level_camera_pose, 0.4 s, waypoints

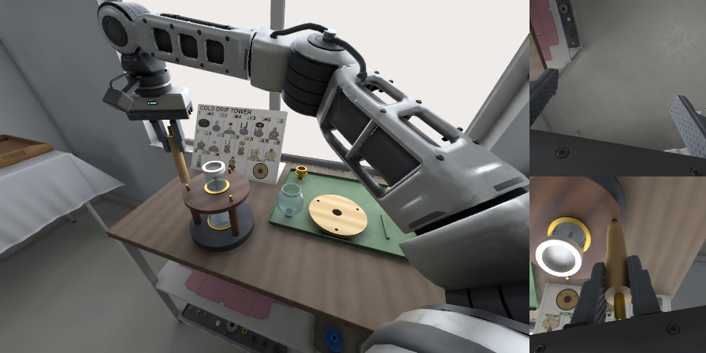R -207 179 385, -2 99 14, -100 0 -9, 20. L -372 -6 2, 0 100 1, -64 1 -77, 110. Base. Head -31 35. Camera 465, 0 57 82, 100 0 0
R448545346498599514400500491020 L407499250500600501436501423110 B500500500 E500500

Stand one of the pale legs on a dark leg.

R449549346498599514400500492010
